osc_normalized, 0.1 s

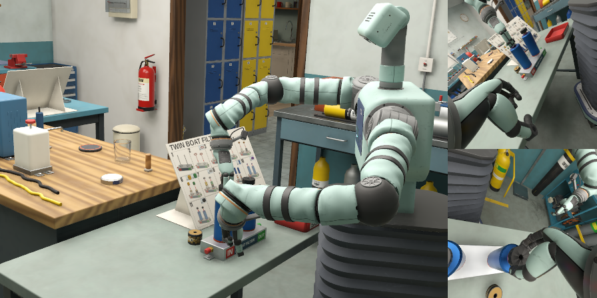R 449 40 200, 9 -26 -96, -33 90 -27, 31, tips 11 17 104, 18 61 105, 4 61 105. L 379 339 149, -16 -10 -98, -50 87 -1, 21, tips 14 -16 90, 14 -63 92, 5 -36 62. Base. Camera 243 1535 722, 14 -96 -26, -99 -15 4

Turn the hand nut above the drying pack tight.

[0.002, 0.001, 0.003, -0.003, 0.001, -0.324, 0.60, 0.009, 0.000, -0.001, 0.000, 0.000, 0.000, 0.000, 0.000, 0.000, 0.000, 0.000, 0.000, 0.000, 0.000, 0.000, 0.48, 0.000, 0.000, 0.000, 0.000, 0.000, 0.000, 0.000, 0.000, 0.000, 0.000, 0.000, 0.000]
